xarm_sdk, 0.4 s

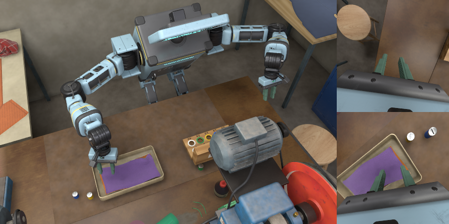R 592 -507 83, 23 -9 -97, -40 -92 -1, 42. L 511 360 113, 26 0 -96, 0 -100 0, 32. Base. Camera 1249 -464 1239, -58 22 -78, 37 93 -1
right.set_servo_cartesian([592.4, -506.7, 83.4, -179.6, -14.4, -23.4])
right.set_gripper_position(327)
left.set_servo_cartesian([511.1, 360.4, 113.2, 179.8, -15.3, 0.2])
left.set_gripper_position(247)
base.move(0.0, 0.0, 0.0)

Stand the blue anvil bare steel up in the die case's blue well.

right.set_servo_cartesian([602.7, -598.5, 80.7, -179.7, -14.7, -27.4])
left.set_servo_cartesian([511.1, 360.4, 112.8, 179.8, -15.3, 0.2])
base.move(-0.1, -0.2, 0.0)
